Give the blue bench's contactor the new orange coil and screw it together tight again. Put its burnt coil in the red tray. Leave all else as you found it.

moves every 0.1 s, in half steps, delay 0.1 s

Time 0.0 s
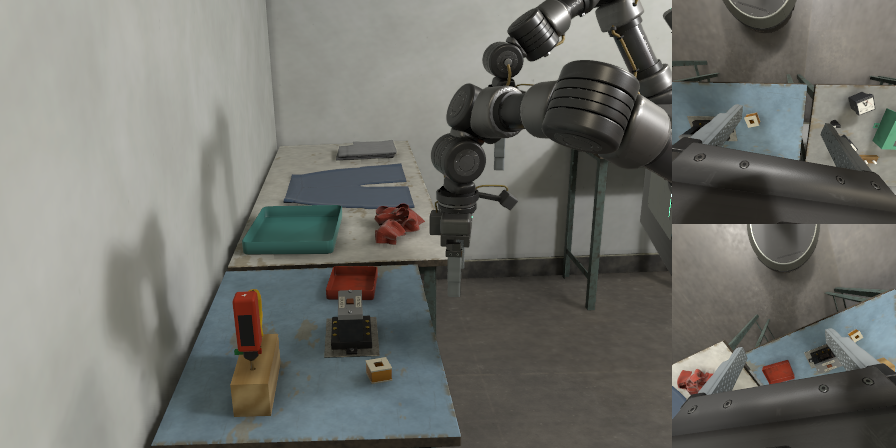C519 R586595609500600500479500402110e646503639 L549623518500600500479500402110e583541468

hold
B504500500
B513500501
B525500503
B538500505
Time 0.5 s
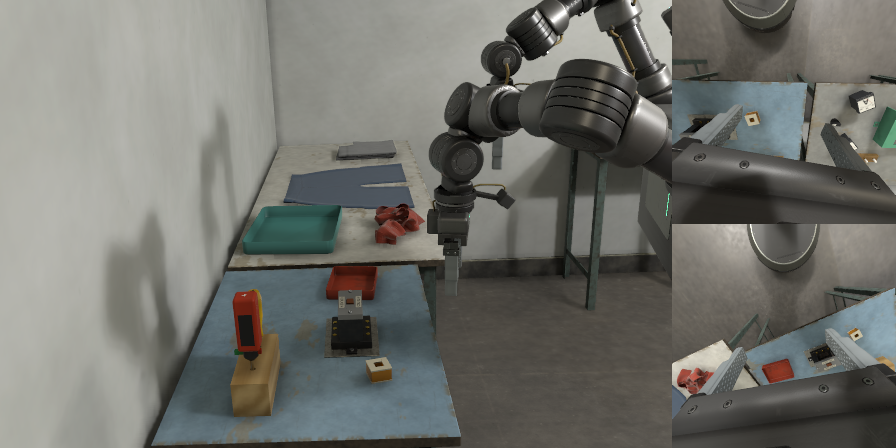C519 R584594610499600500479500402110e643503639 L547622518499600500479500402110e581541469

B549500506
B557500507
B561501508
B564501508
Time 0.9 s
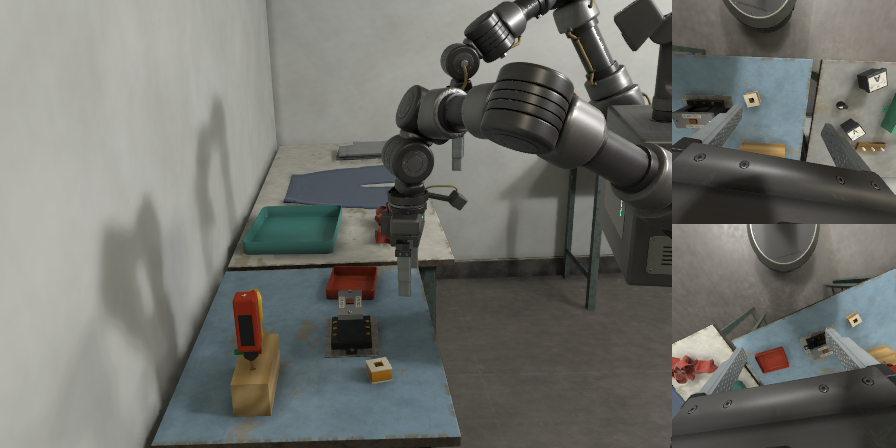C519 R561595612500600500481500402110e623503642 L525623520500600500481500402110e564541471

B565500506
B562500505
B556500507
B548500507
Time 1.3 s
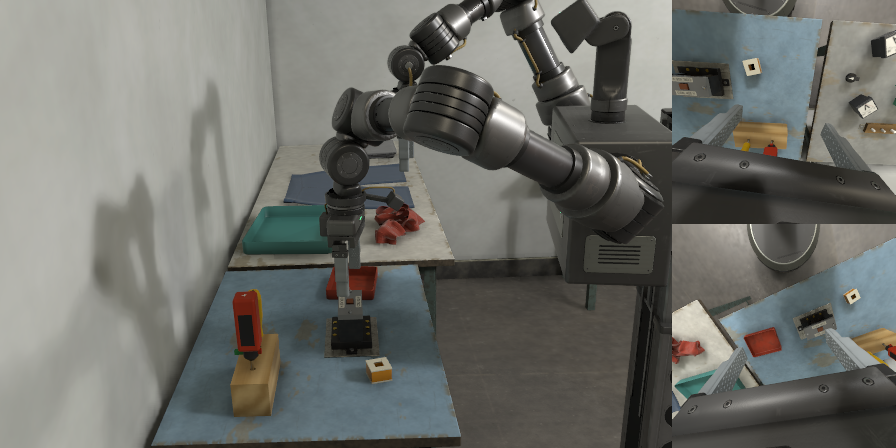C519 R533595615500600500483500401110e595503646 L499623522500600500483500401110e539541474

B538500505
B527500504
B514500502
hold
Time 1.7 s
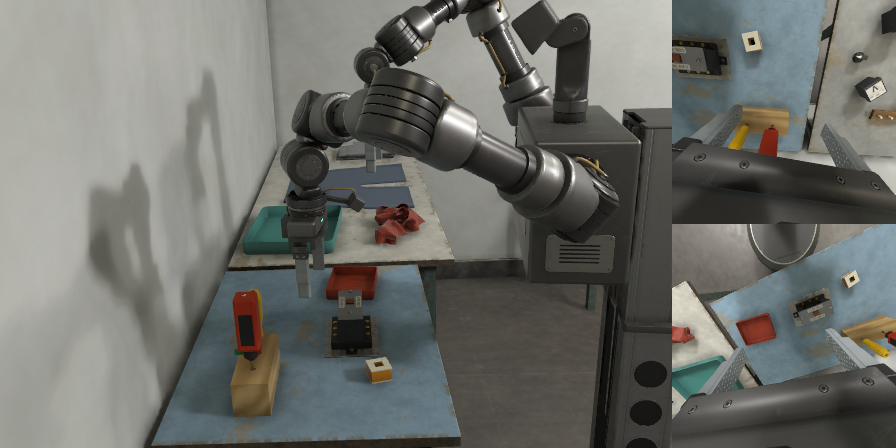C519 R517595616500600500484500401110e577503648 L485623523500600500484500401110e524541475

hold
hold
hold
hold
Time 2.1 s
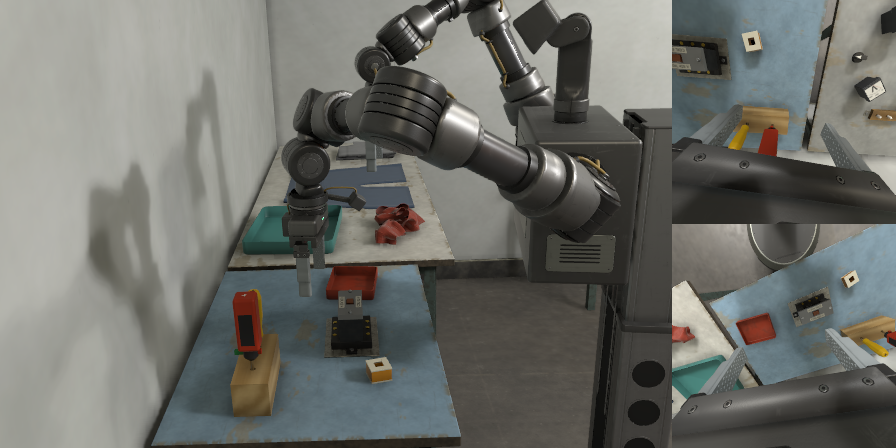C519 R518594616500600500484500401110e576503649 L486623523500600500484500401110e523541475

hold
hold
hold
R506510501500508500464 L496498501500506500466
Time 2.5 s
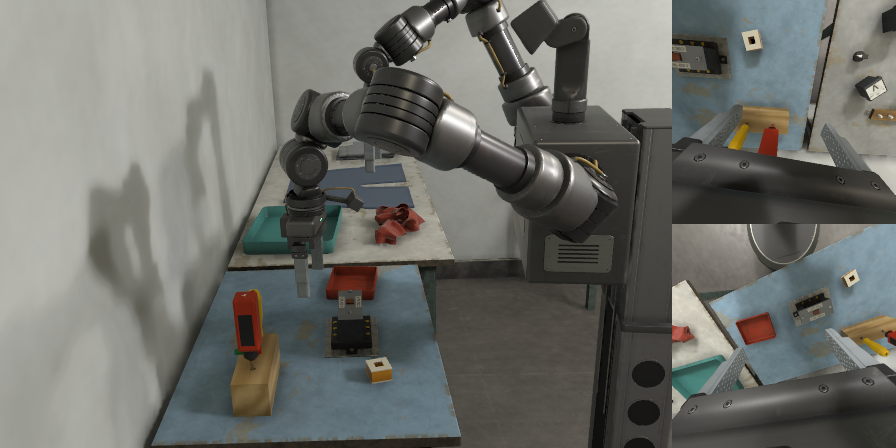C519 R518595616500600500484500401110e576503649 L486623523500600500484500401110e523541475

R507524503500516500500e483510519 L488500502500514500500
R509544507500528500500e466522538 L479500505500526500500
R512558510500536500500e454534552 L473498508500534500500
R516566512500540500500e446544557 L471496509500538500500
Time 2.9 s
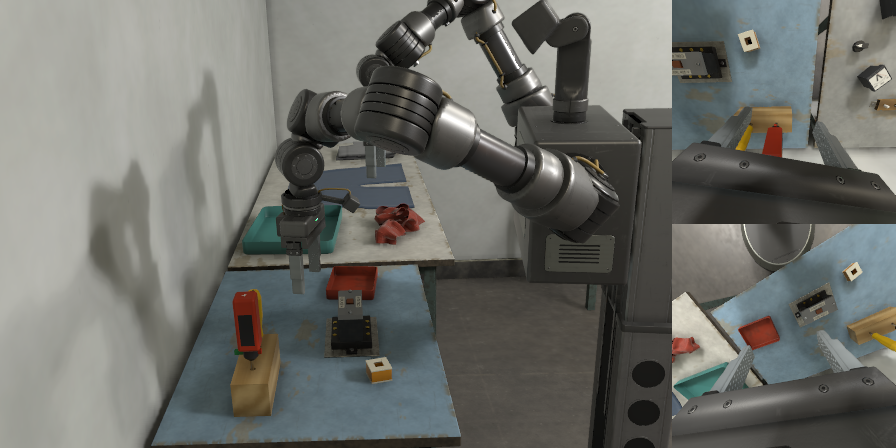C519 R519600617500600500471500404081e573505652 L483623523500600500472500404078e522541476

R518566511500542500500e444550556 L471496507500540500500
R520564509500542500500e445550549 L469496507500540500500
R518564509500542500500 L469498507500540502500
R518566509500542500500 L469498507500540502500
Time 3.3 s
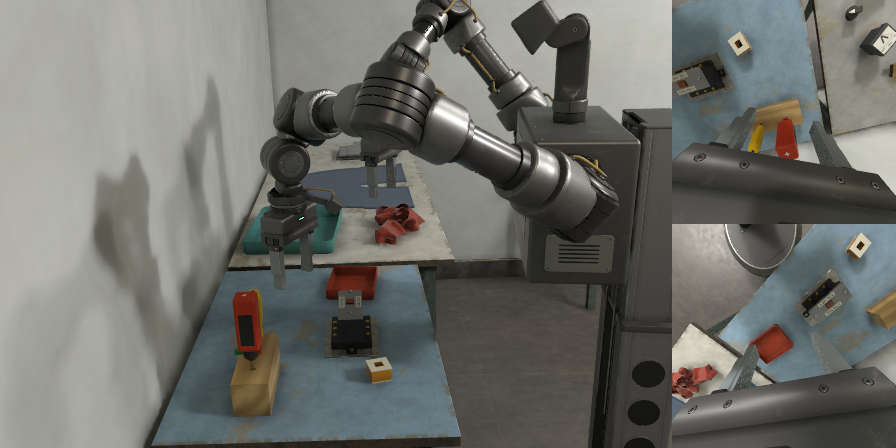C519 R523613619500600500446500416074e562514663 L477622525500600500448500415076e521540481

R518566509500542500500 L470498505500540500500
R519564507500542500500 L470496505500540500500
R518564509500542500500 L469498507500540500500
R518564509500542500500 L469498509500540502500
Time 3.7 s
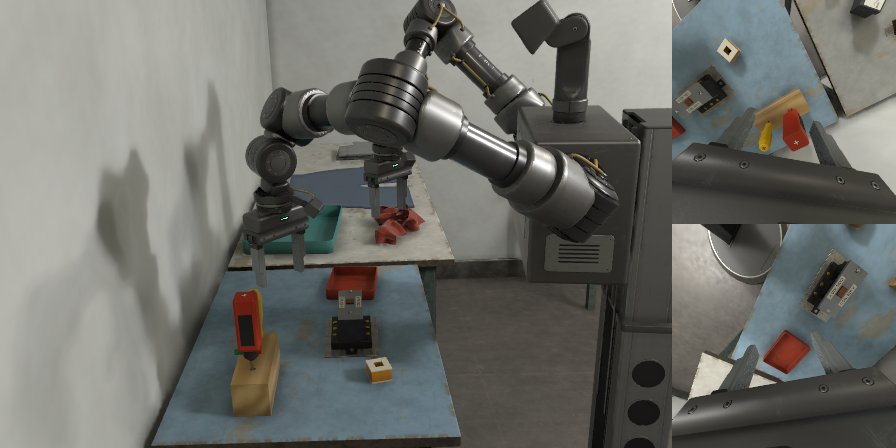C519 R526626620500600500424500435074e555521666 L471622526500600500427501432076e519539487

R518566509500542500500e468534501 L469498507500540502500
R518566509500542500500e464540504 L471498507500540500500
R518564509500542500500e460556515 L470498505500540500500
R518564509500542500500e458562519 L469496507500540500500
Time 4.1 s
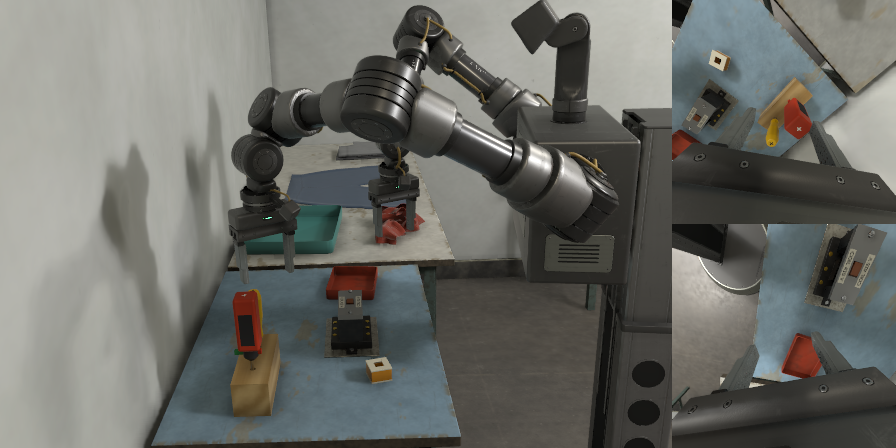C519 R530639622500600500409500459074e548528667 L465621527500600501411501454076e517539492

R518566509500542500500e463558510 L467496507498540502500e489508532
R518564509500542500500 L469496509498540502500
R517560507500540500500e469556507 L471498507500540500500
R513546506500530502500e474552512 L474500504500536500500
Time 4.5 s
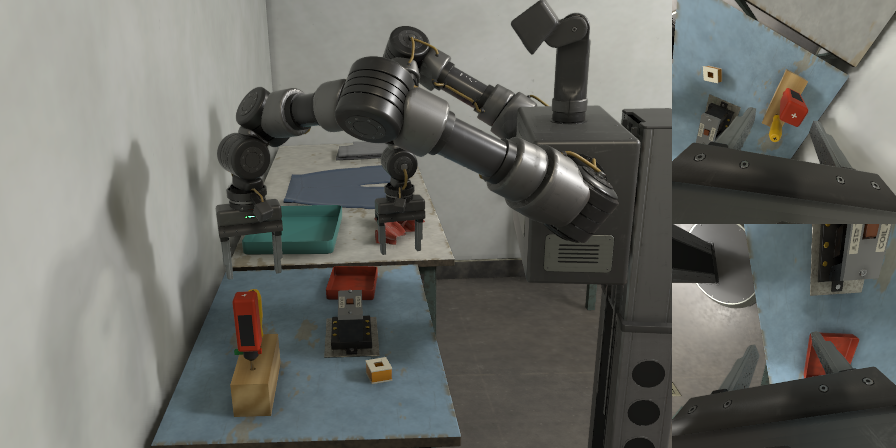C519 R533652624500600500401500487074e541539669 L459621529500600500402500480076e515540499

R509532505500520500500e482542513 L476504504500530500500
R505516503500510500500e491524508 L485514505500520500500e487520510
L494522501500510500500
L498518498
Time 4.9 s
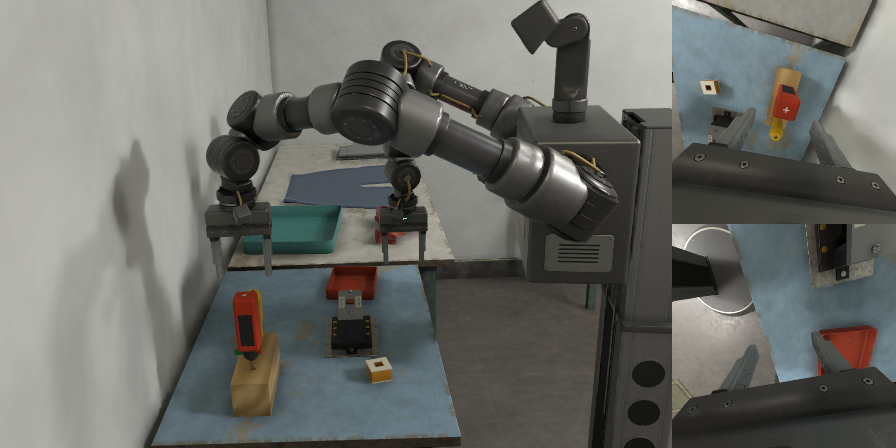C519 R534658625500600500400500500074e537548671 L455622530500600500400500499076e513542505

L500508498
hold
hold
hold
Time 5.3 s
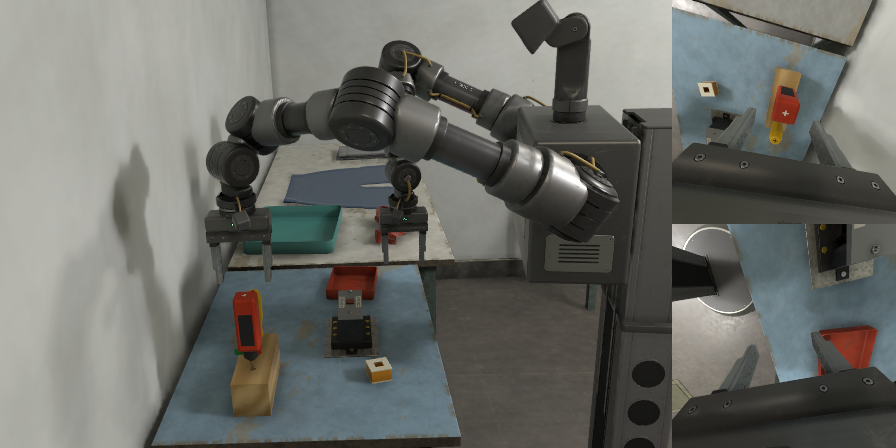C519 R534658625500600500400500500074e537548671 L455624530500600500400500499076e512544504

hold
L500518500
L499540504
L499572504
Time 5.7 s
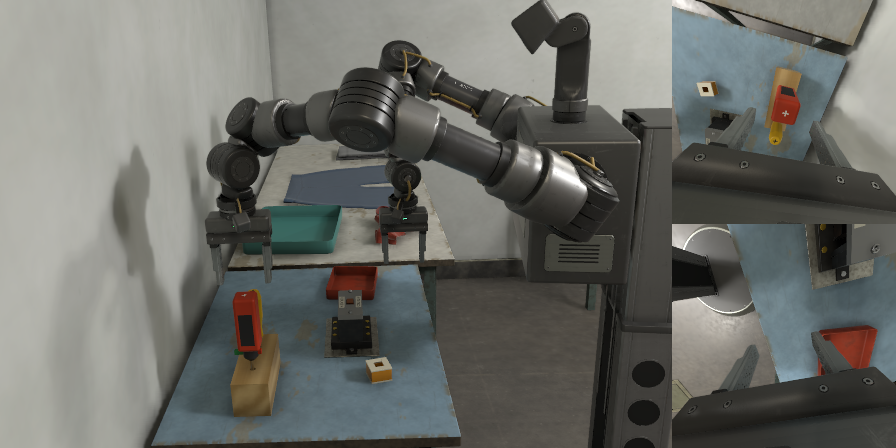C519 R534658625500600500400500500074e537548671 L455626530500600500400500499076e512545504

L499594504e475564482
L500594500e477564481
L500580498e482554487
L500556500e489538492
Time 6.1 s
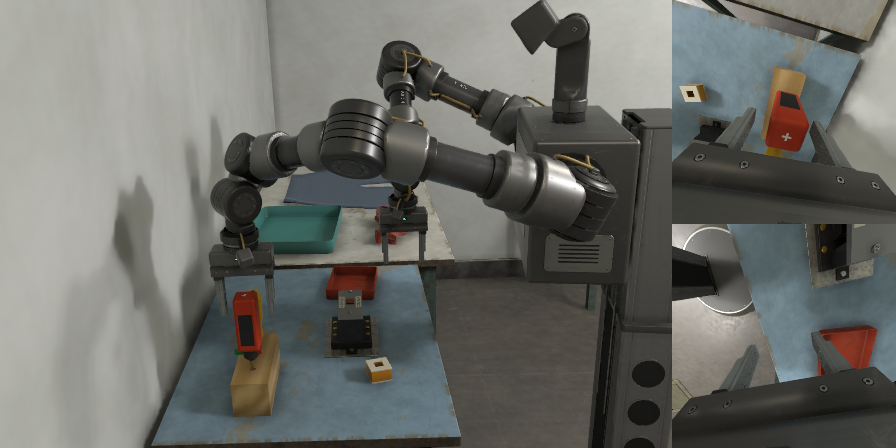C519 R534658625500600500400500500074e537548671 L454643530500600500400500499076e508555501

L502538502e491530493
L500520502e495520495
hold
hold
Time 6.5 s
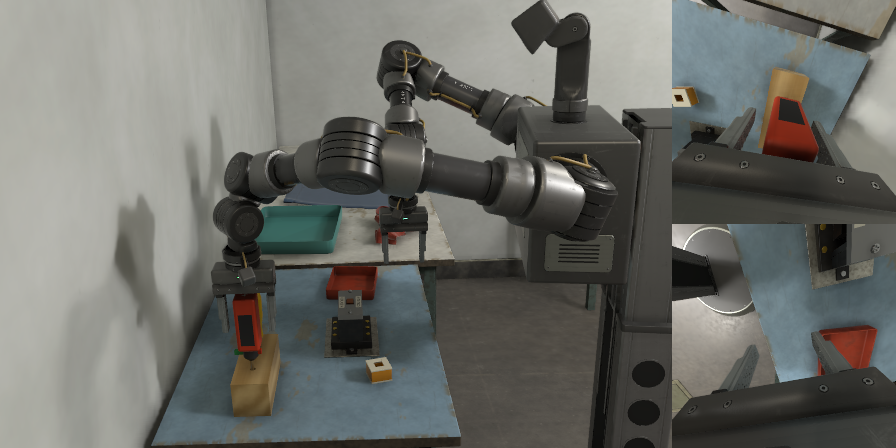C519 R534658625500600500400500500074e537548671 L454650531500600500400500499076e506561500

L500498500500500500460
L502498500500500500460
L502498500500500500460
L500500500500500500460
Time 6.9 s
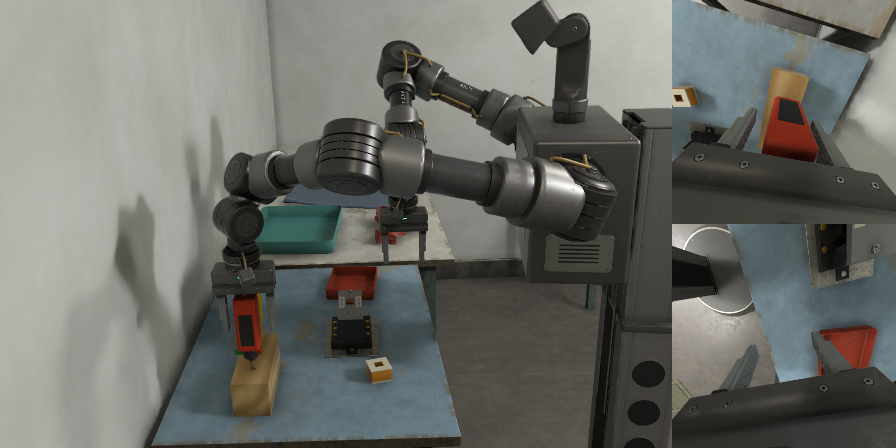C519 R534658625500600500400500500074e537548671 L454650531500600500400500499066e506562500

L500500500500500500460
L500500500500500500460
L500500500500500500490
L500500500500500500490
L500500500500500500490
hold
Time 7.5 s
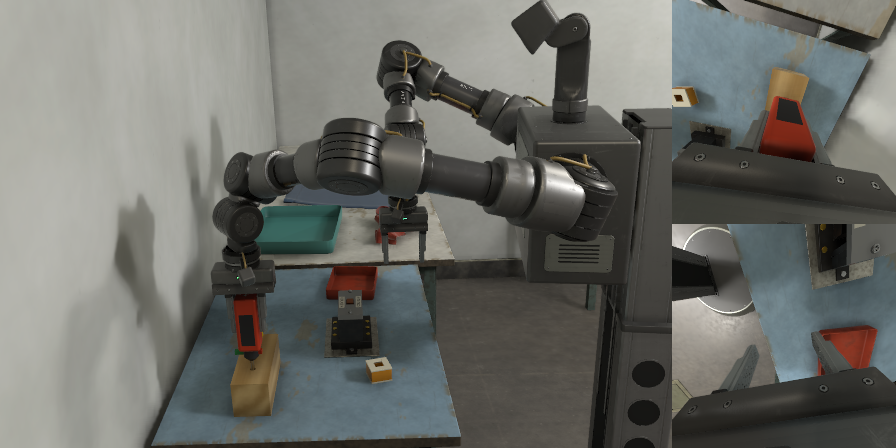C519 R534658625500600500400500500074e537548671 L454650531500600500400500499042e506562500

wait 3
L500490500
L500474500
L500446500
L502422502
L502402502
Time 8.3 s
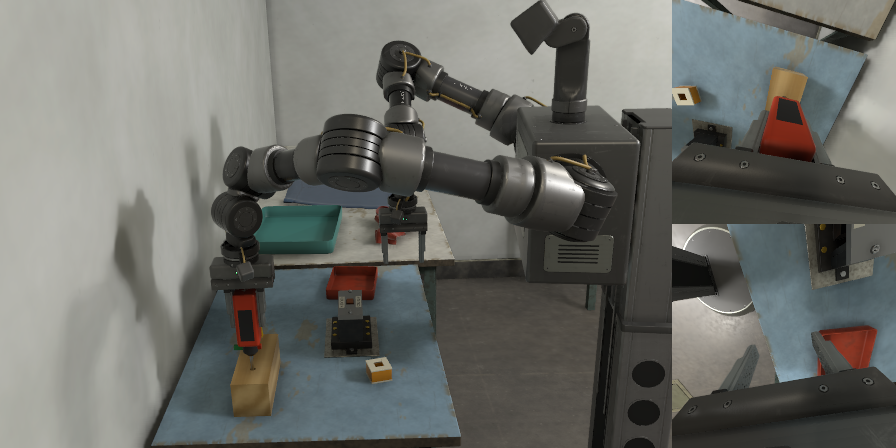C519 R534658625500600500400500500074e537548671 L454646530500600500400500499042e507559500

L503398504
L513410516
L526430536
L543460566e520458521
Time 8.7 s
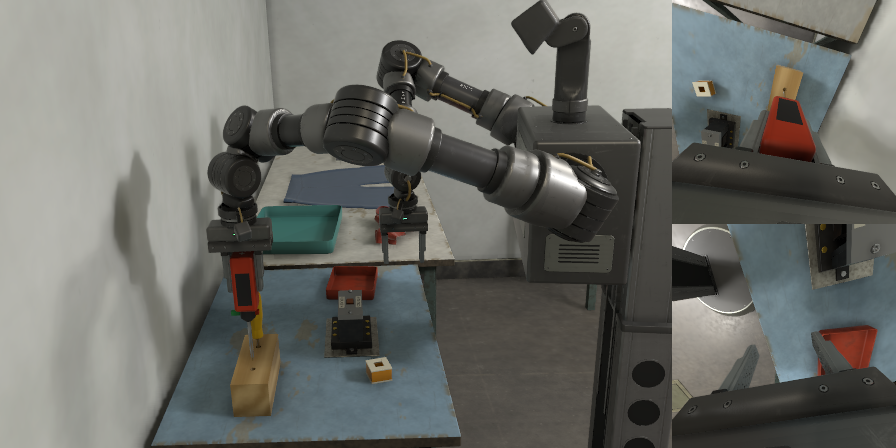C519 R534658625500600500400500500074e537548671 L455627531500600501400500499042e510549503

L554482586e516464526
L564498597e511476529
L564498599
L564500597
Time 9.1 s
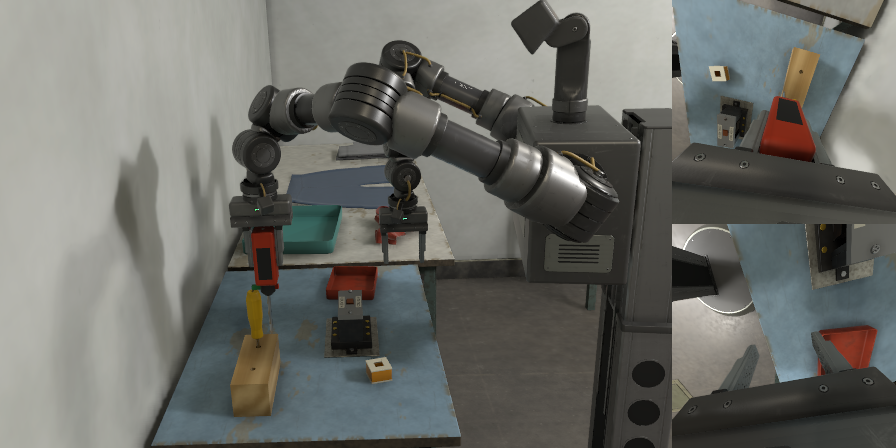C519 R534658625500600500400500500074e537548671 L465623546500600500400500499042e513542507

L564500597
L564500597500502500500e509488553
L564498597e516480560
L564496599e516484564
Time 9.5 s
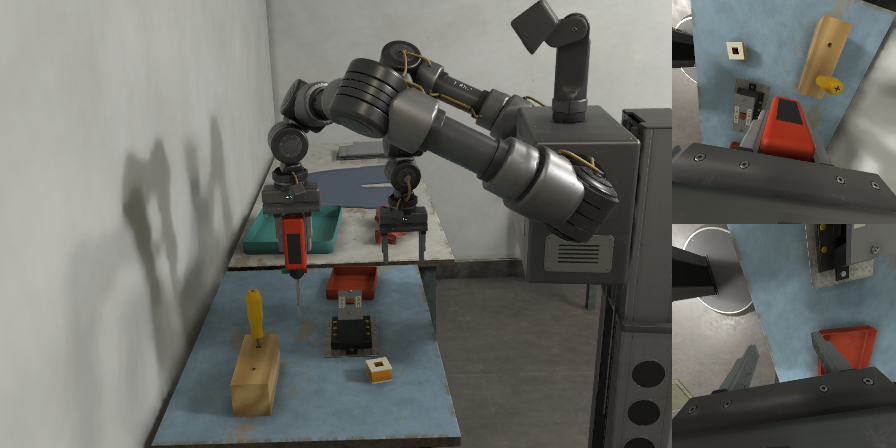C519 R534658625500600500400500500074e537548671 L477623566500600500400500499042e514541516

L566498599e512494565
L564500597e513500569
L562500595e515502570
L562500593502500500500e518504572
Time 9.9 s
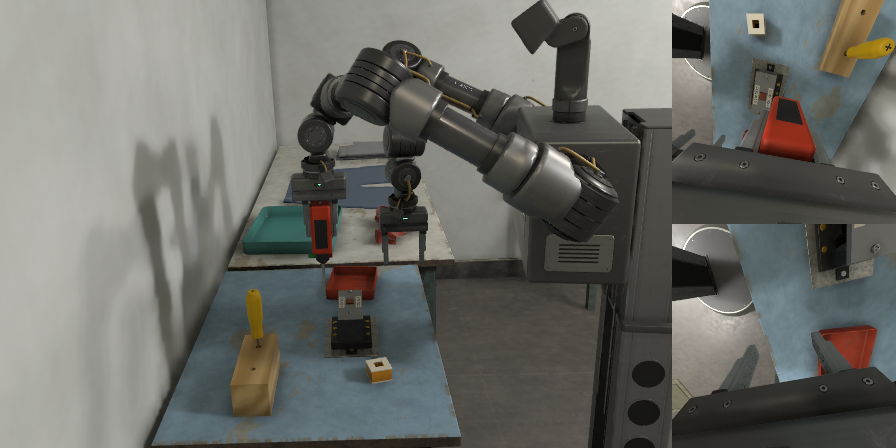C519 R534658625500600500400500500074e537548671 L490623585500600500400500500042e517539529

L559500588e519504568
L543506564e514508552
L524510537e507508531
L510508515
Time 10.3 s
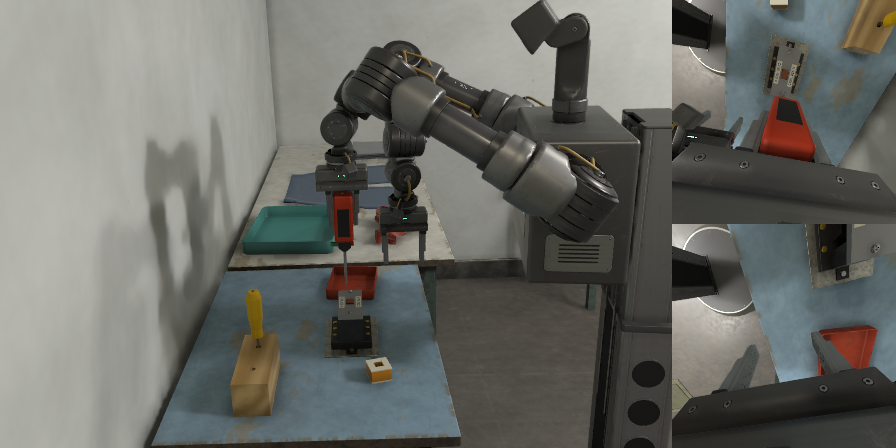C519 R534658625500600500400500500074e537548671 L500624602500600500400500500042e520540543

hold
hold
hold
hold
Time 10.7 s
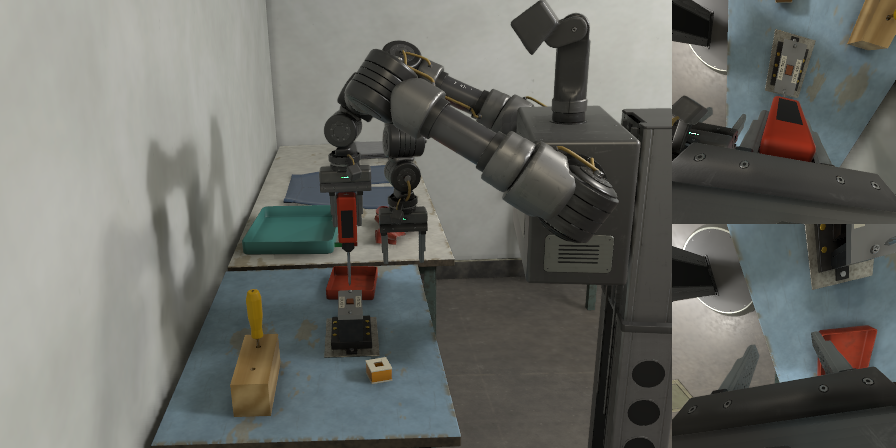C519 R534658625500600500400500500074e537548671 L502625603500600501400500500042e520541544

L500508502
L500518502
L500526502
L500524502
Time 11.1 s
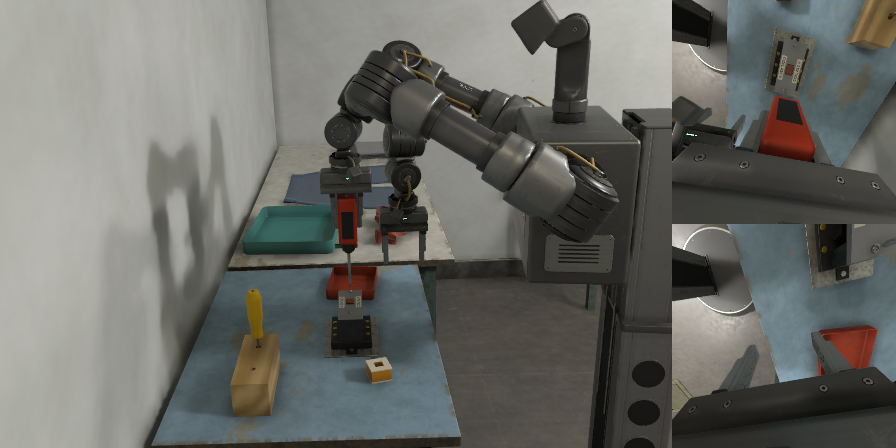C519 R534658625500600500400500500074e537548671 L502627604500600501400500500042e520542545

L500516502
hold
hold
hold
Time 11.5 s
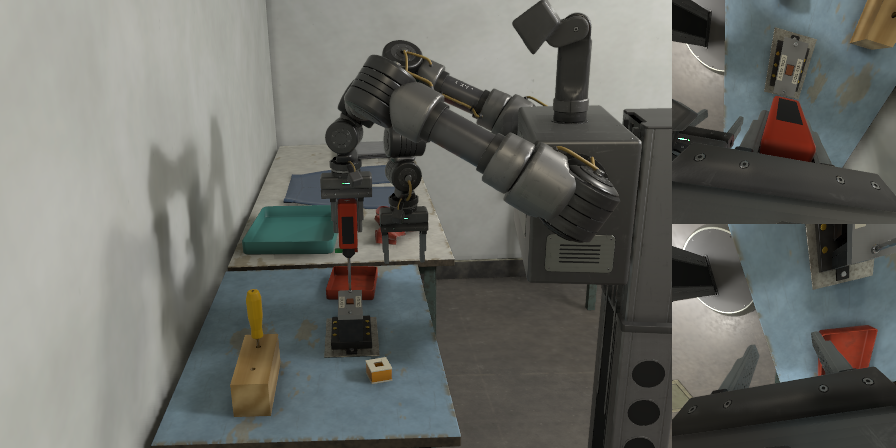C519 R535657625500600500400500500074e537548671 L502629604499600500400499500042e519544545

hold
hold
hold
hold
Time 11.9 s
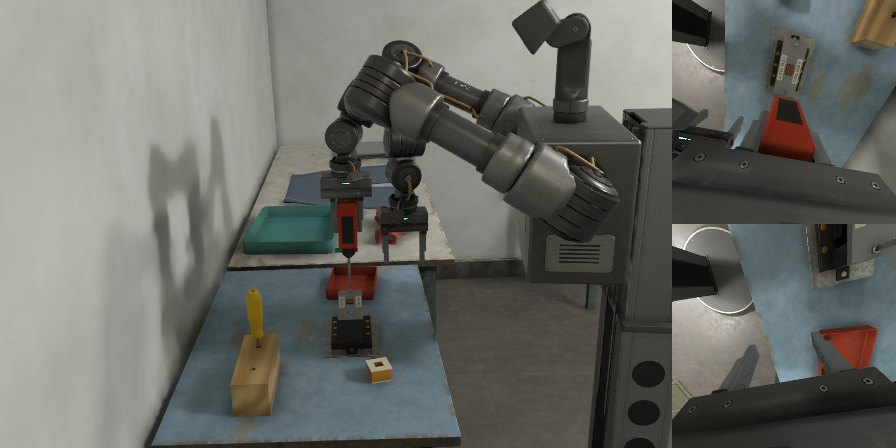C519 R535658625500600500400500500074e537548671 L502629604499600500400499500042e519544545

hold
L500512500
hold
hold
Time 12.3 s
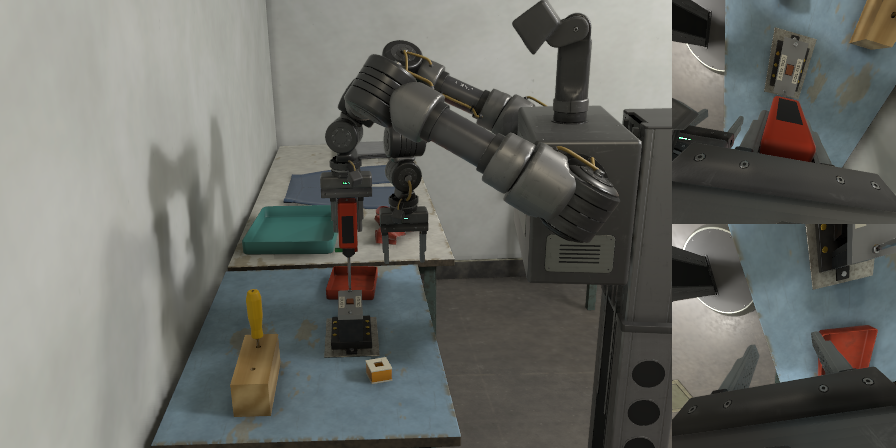C519 R535658625500600500400500500074e537548671 L502629604499600500400499500042e519544545

hold
hold
hold
hold
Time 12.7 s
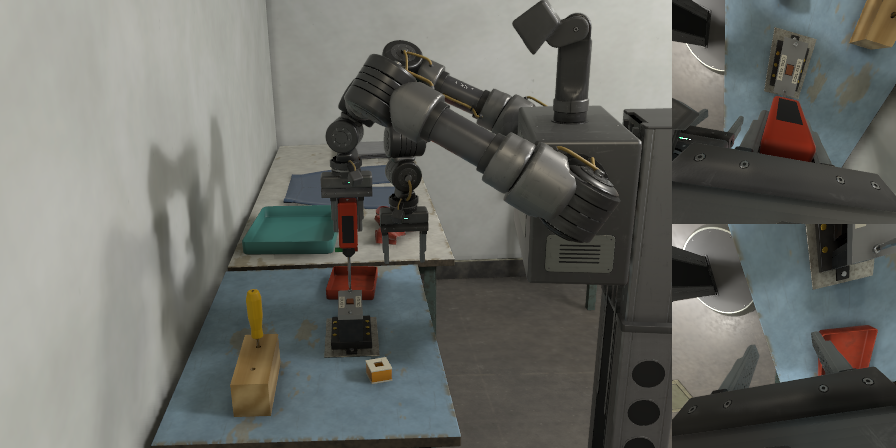C519 R535658625500600500400500500074e537548671 L502629604499600501400499500042e519544545

hold
hold
hold
hold
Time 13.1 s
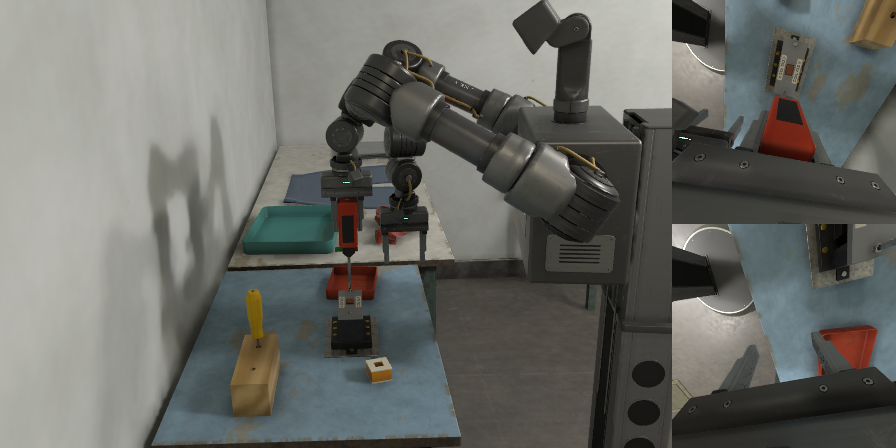C519 R535658625500600500400500500074e537548671 L502628604499600501400499500042e519543545

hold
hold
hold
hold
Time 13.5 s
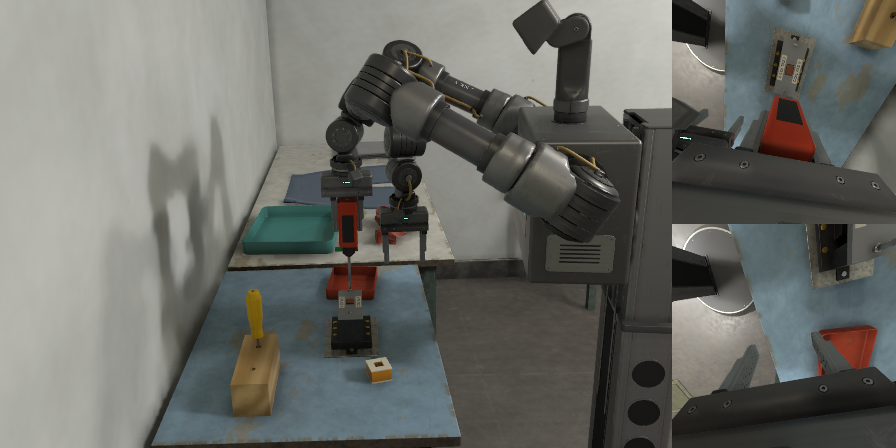C519 R535658625500600500400500500074e537548671 L502628604499600500400499500042e519543545

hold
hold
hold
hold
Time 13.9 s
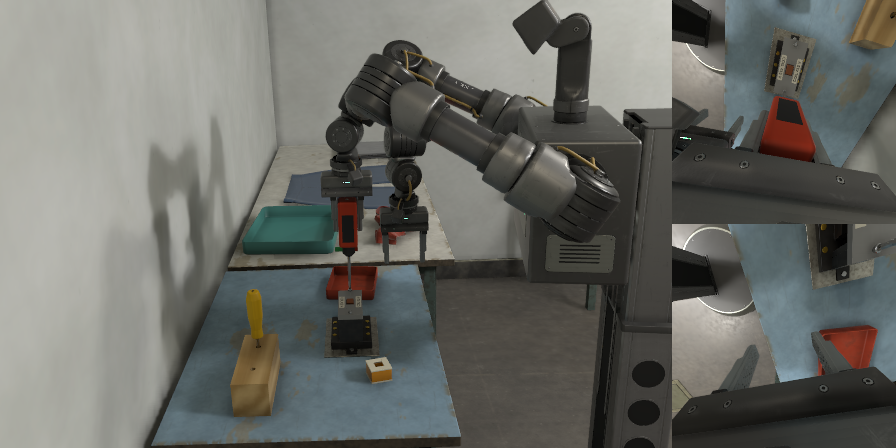C519 R535658625500600500400500500074e537548671 L502628604499600501400499500042e519543545

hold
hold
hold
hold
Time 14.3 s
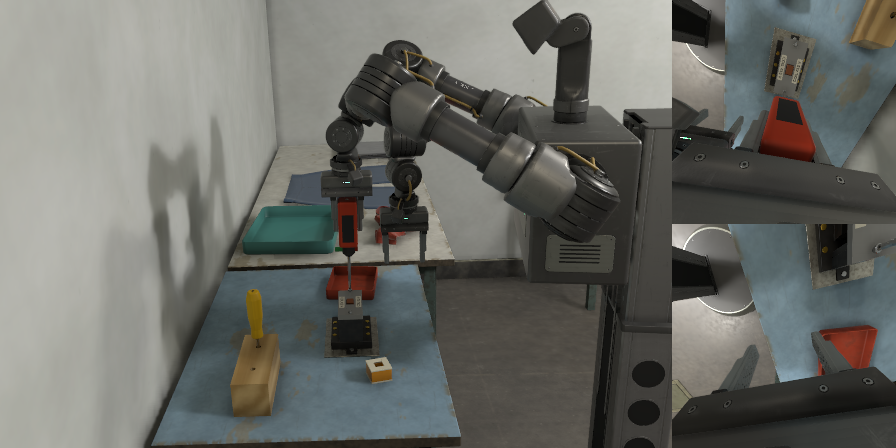C519 R535657625500600500400500500074e537548671 L502628604499600501400499500042e519543545

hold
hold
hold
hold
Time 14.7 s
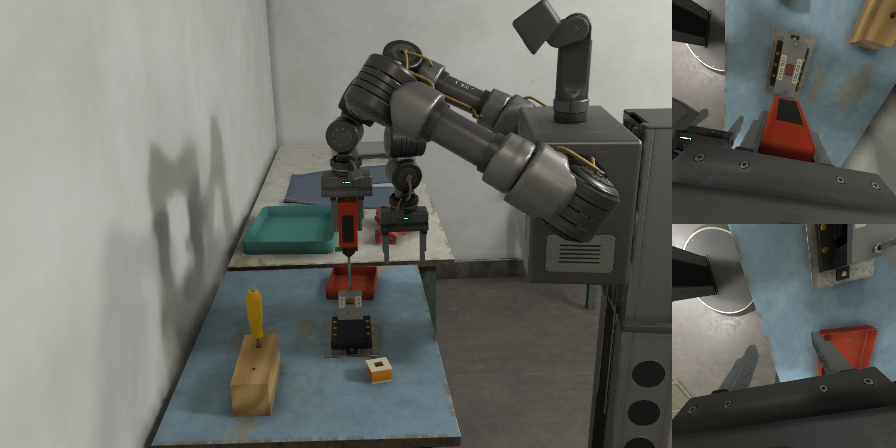C519 R535657625500600500400500500074e537548671 L502628604499600501400499500042e519543545

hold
L498496500
L500478498
L499468482
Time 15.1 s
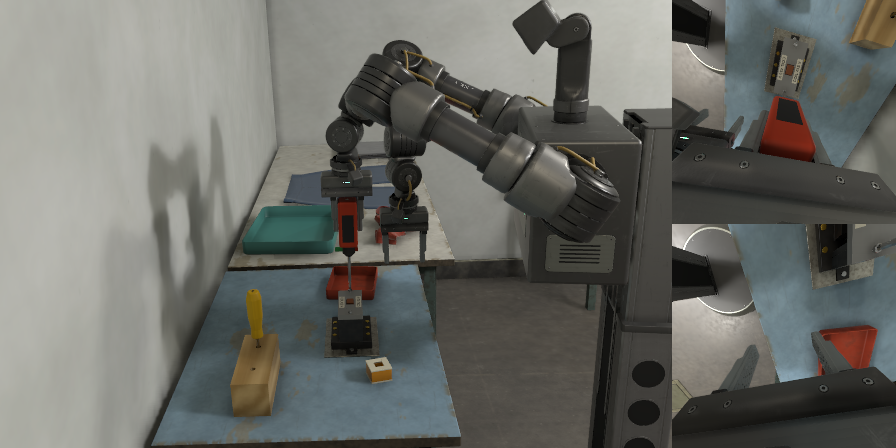C519 R535658625500600500400500500074e537548671 L502628604499600500400499500042e519543545

L501470457
L502480425
L501490403e483482407
L500496397e486484403
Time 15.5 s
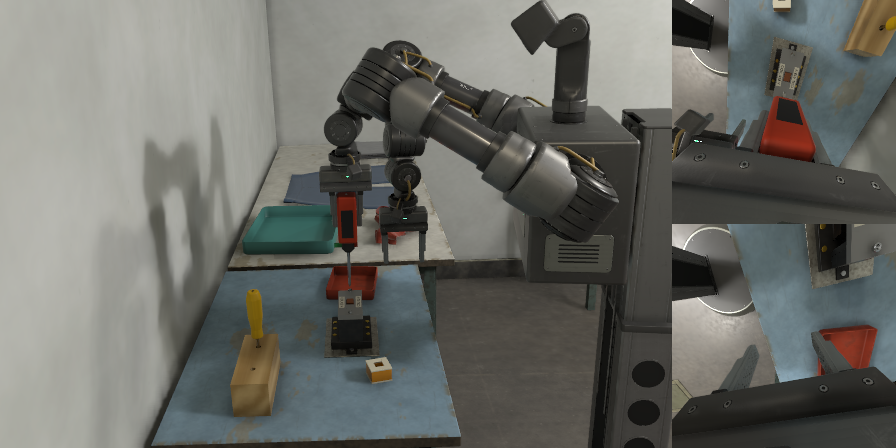C519 R535658625500600500400500500074e537548671 L502623597499600501400499500042e518540537

L499500407e490490414
L500506437e493500442
L501512465
L502520488
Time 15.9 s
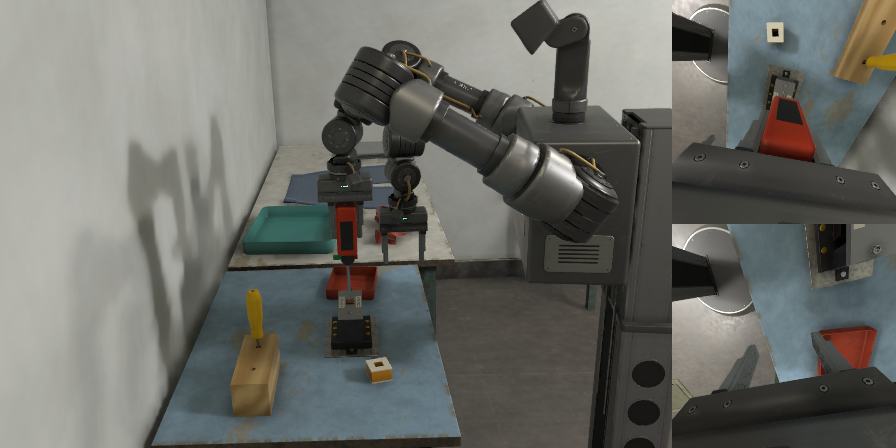C519 R534658625500600500400500500074e537548671 L501624579500600501400500500042e516538520

L502524498
L500526500
L500524500
L502514500
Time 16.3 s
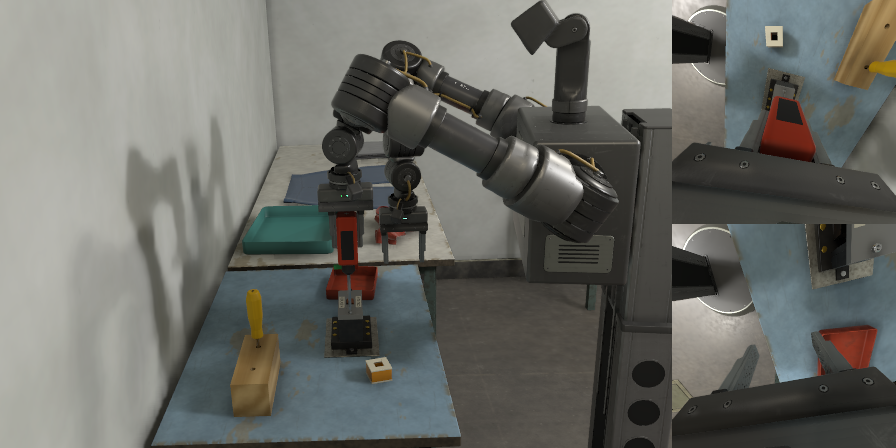C519 R534658625500600500400500500074e537548671 L501628577500600501400500500042e514541518

hold
L500510500
hold
hold
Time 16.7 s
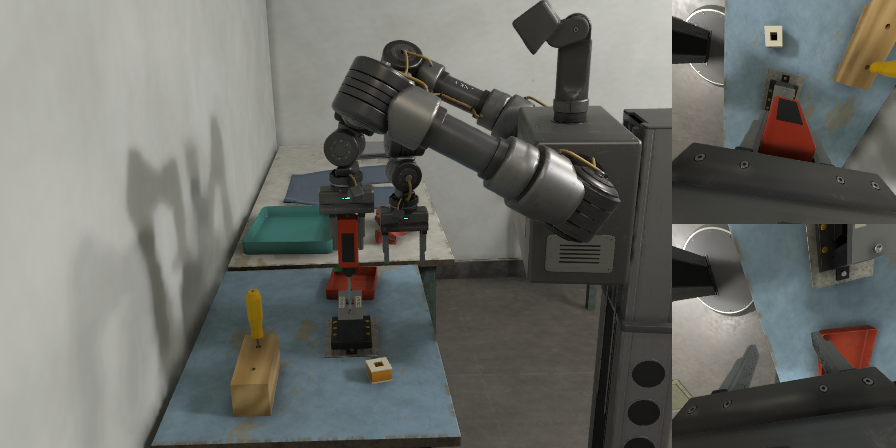C519 R535658625500600500400500500074e537548671 L502629577499600500400499500042e514541519

hold
hold
hold
hold
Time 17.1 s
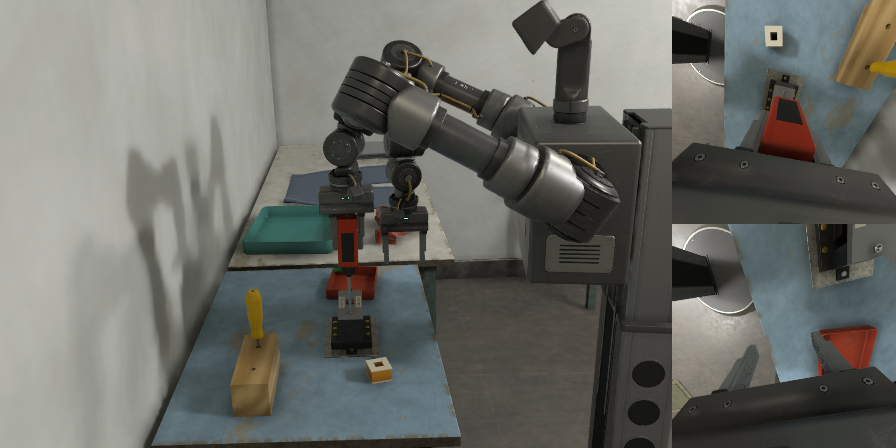C519 R535658625500600500400500500074e537548671 L502629577499600501400499500042e514541519

hold
hold
hold
hold
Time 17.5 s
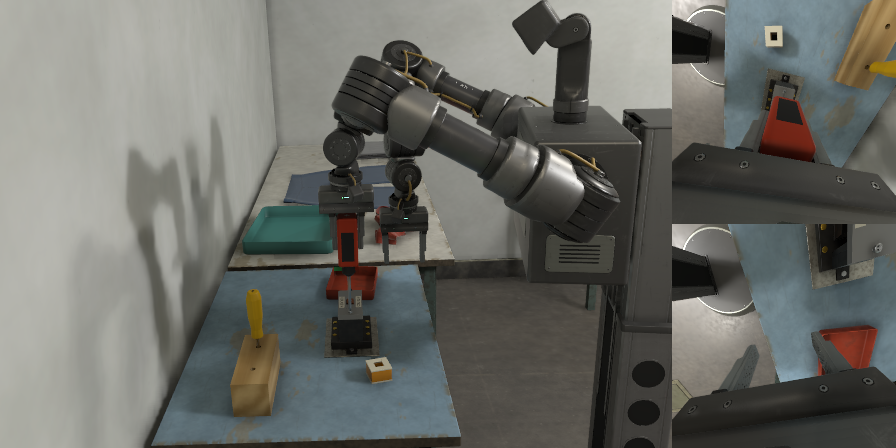C519 R535658625500600500400500500074e537548671 L502629577499600501400499500042e514541519

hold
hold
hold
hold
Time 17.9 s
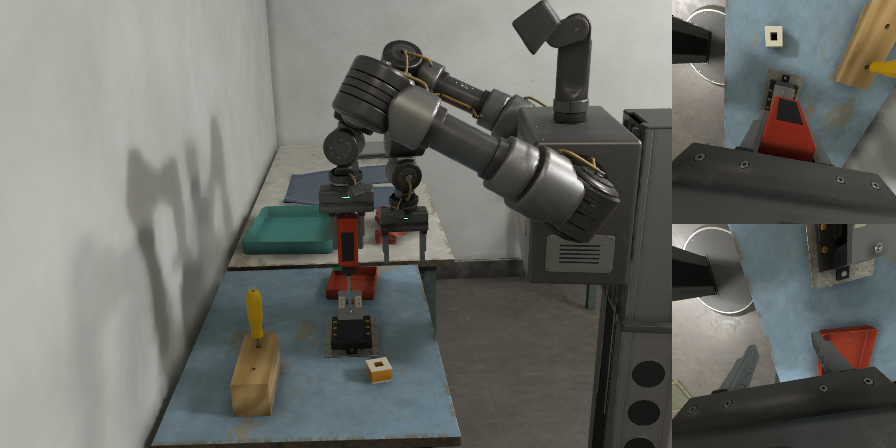C519 R535658625500600500400500500074e537548671 L502629577499600501400499500042e514541519

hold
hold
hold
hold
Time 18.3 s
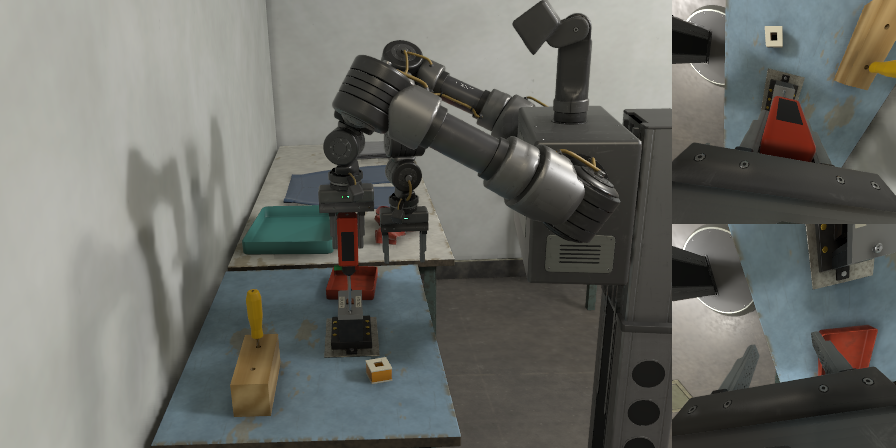C519 R535658625500600500400500500074e537548671 L502628577499600501400499500042e514541519

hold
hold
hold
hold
